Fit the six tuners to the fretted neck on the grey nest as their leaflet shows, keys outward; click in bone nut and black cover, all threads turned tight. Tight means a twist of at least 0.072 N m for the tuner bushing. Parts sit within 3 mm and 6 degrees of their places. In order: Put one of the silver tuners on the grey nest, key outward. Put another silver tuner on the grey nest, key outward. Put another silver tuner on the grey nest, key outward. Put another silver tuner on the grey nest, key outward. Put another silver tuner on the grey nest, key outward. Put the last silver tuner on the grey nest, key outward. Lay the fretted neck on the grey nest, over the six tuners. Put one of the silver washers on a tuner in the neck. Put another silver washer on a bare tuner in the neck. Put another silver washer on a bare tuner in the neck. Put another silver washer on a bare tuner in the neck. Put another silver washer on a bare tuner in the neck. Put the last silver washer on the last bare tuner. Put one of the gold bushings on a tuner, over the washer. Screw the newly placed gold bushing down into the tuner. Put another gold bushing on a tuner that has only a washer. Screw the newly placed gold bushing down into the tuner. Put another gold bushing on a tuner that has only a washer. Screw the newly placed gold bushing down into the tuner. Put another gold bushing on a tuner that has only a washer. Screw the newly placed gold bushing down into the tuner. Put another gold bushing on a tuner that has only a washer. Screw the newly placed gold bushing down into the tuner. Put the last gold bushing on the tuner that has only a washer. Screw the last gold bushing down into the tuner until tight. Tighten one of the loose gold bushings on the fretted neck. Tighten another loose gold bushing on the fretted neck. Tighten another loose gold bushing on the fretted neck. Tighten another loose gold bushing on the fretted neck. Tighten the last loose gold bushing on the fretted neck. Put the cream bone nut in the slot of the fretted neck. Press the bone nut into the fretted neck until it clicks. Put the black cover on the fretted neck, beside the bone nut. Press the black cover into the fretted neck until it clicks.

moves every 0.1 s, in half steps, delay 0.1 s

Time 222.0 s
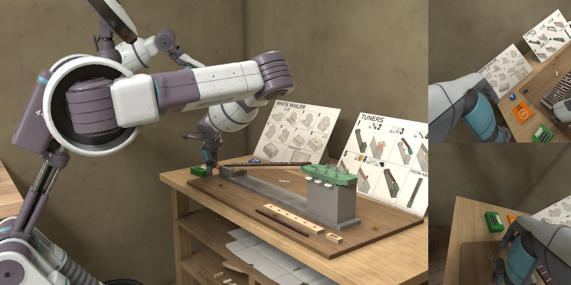C513 R490629677500600500508500600013t524535633i526582635m509554592e537524559 L478552721500600500407500464042t521484653i521399655m509445592e348541718

hold
R490512501
R480524502
R480528502
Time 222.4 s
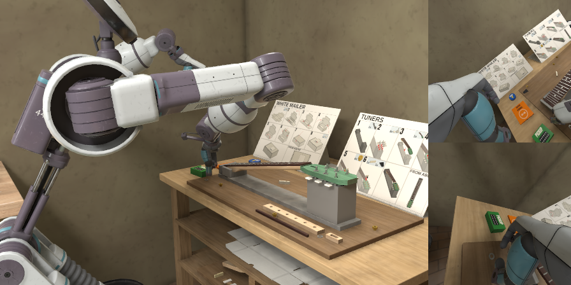C513 R489630677500600500508500600013t524535633i526582635m509554592e537525559 L478552720500600500407500464042t521484653i521399655m509445592e348541718

R488522501e502536498
R494520499e505542492
R498520498e505540492
Re502524496
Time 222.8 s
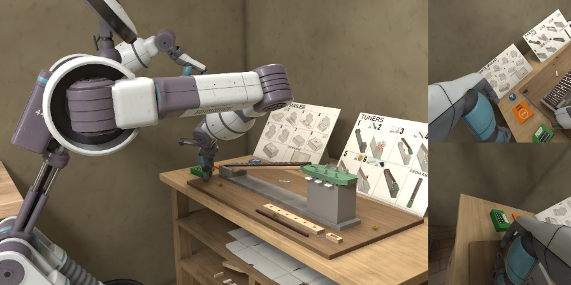C513 R487635677500600500508500600013t524535633i526582635m509554592e537533560 L477552721500600500407500464042t521484653i521399655m509445592e347541718

R500506500500498500500
Rt500504500i500497501
Rt500505500i500496501
R500506498
